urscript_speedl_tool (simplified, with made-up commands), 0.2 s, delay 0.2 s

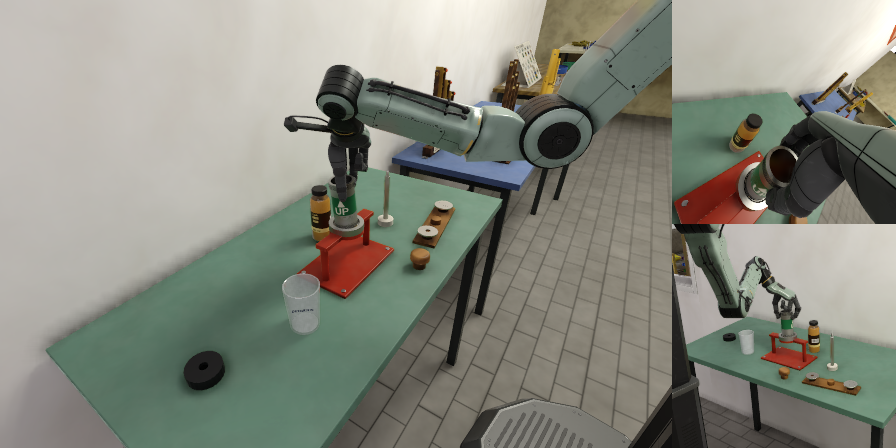R 9 362 764, 0 100 0, 19 0 98, 51, tips 19 18 148, 31 90 150, 8 85 149, -14 52 67. Camera 1401, -2 52 86, 100 3 0

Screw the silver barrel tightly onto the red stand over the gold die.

speedl(in_tool([0.000, 0.000, 0.000, -0.01, 0.01, -1.46]), a=5)
rq_move(119)
set_thumb([0.005, 0.010, 0.000])
set_index([0.000, 0.000, 0.000])
set_middle([0.000, -0.008, 0.001])
set_ring([0.005, -0.003, 0.016])
